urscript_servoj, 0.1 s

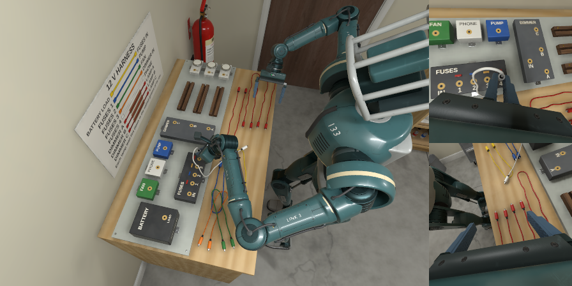R joints 23 100 -40 127 126 -53 108, 305 -274 150, 4 62 -79, 100 -9 -2, 110. L joints 69 32 -78 104 47 -73 52, 542 66 127, 53 -20 -82, -34 -94 1, 12. Torso joints 454. Base. Camera 386 553 1019, 10 -52 -85, -98 -21 1
servoj([0.3946, 1.7484, -0.7016, 2.2182, 2.2016, -0.9275, 1.8911]) # right
rq_move(0) # right
servoj([1.2114, 0.5661, -1.3534, 1.8156, 0.8191, -1.2675, 0.9119]) # left
rq_move(226) # left
set_torso([0.454])
set_base([0.000, 0.000, 0.0000])

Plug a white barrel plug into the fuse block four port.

servoj([0.3947, 1.7493, -0.7019, 2.2188, 2.2021, -0.9269, 1.8906]) # right
servoj([1.1679, 0.5538, -1.3724, 1.7753, 0.7723, -1.2151, 0.9036]) # left
rq_move(255) # left
set_base([0.000, 0.000, -0.0001])
